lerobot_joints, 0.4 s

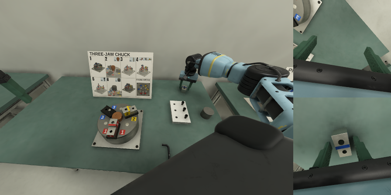R joints 108 57 -92 60 -90 79 -128, 571 -535 35, 0 -1 -100, 75 66 -1, 50. L joints 137 44 -87 93 106 -106 51, 514 252 303, -1 0 -100, 0 100 0, 110. Torso joints 401. Base. Head -26 46. Camera 189 -35 507, 63 -30 -72, -44 -90 0
{"right_j1.pos": 108.3, "right_j2.pos": 57.3, "right_j3.pos": -92.1, "right_j4.pos": 59.8, "right_j5.pos": -90.0, "right_j6.pos": 79.2, "right_j7.pos": -128.4, "right_grip.pos": 45, "left_j1.pos": 136.7, "left_j2.pos": 44.2, "left_j3.pos": -87.1, "left_j4.pos": 92.8, "left_j5.pos": 105.6, "left_j6.pos": -105.9, "left_j7.pos": 51.2, "left_grip.pos": 100, "t1.pos": 401.1, "forward.pos": 0.0, "left.pos": 0.0, "turn_left.pos": 0.0, "pan.pos": -25.9, "tilt.pos": 45.9}

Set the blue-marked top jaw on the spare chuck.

{"right_j1.pos": 106.9, "right_j2.pos": 56.8, "right_j3.pos": -92.1, "right_j4.pos": 59.0, "right_j5.pos": -90.0, "right_j6.pos": 77.7, "right_j7.pos": -128.7, "right_grip.pos": 45, "left_j1.pos": 136.7, "left_j2.pos": 44.3, "left_j3.pos": -87.1, "left_j4.pos": 92.8, "left_j5.pos": 105.6, "left_j6.pos": -105.8, "left_j7.pos": 51.2, "left_grip.pos": 100, "t1.pos": 401.1, "forward.pos": 0.0, "left.pos": 0.0, "turn_left.pos": 0.0, "pan.pos": -25.8, "tilt.pos": 45.8}
